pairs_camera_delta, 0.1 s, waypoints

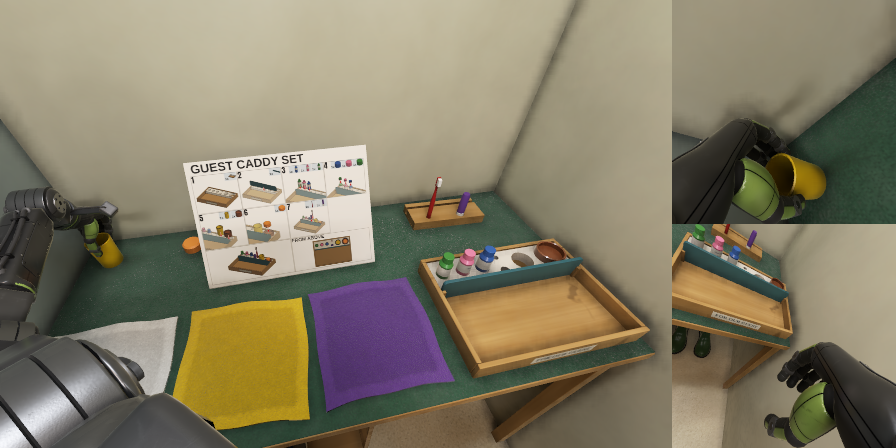R 512 281 309, 2 75 66, 28 -63 72, 42, tips 15 18 124, 21 75 125, 4 75 125, -12 76 122, -28 78 109. L -587 46 755, -15 76 64, 23 65 -72, 47, tips 16 -14 125, 21 -74 126, 4 -76 126, -12 -70 121, -28 -71 109. Base. Head 30 42. Camera 611, 0 -74 -67

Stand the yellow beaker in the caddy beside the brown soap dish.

R: position x=+0 y=+0 z=-1 rotation rx=+0.2 ry=+0.0 rz=+0.1 grip=+1 thumb thumb_x=+0 thumb_y=-1 thumb_z=+0 index index_x=+0 index_y=+0 index_z=+0 middle middle_x=+0 middle_y=+1 middle_z=+0 ring ring_x=+0 ring_y=+0 ring_z=+0 little little_x=+0 little_y=+0 little_z=+0 | L: position x=+1 y=-14 z=-13 rotation rx=+0.0 ry=+0.3 rz=-0.3 grip=-15 thumb thumb_x=+1 thumb_y=-16 thumb_z=-2 index index_x=-1 index_y=+10 index_z=-1 middle middle_x=+0 middle_y=+7 middle_z=-1 ring ring_x=+0 ring_y=+2 ring_z=+0 little little_x=+0 little_y=+0 little_z=+0 | base forward=+0 left=+0 turn_left=+0.0 | head pan=-0.1 tilt=+0.0
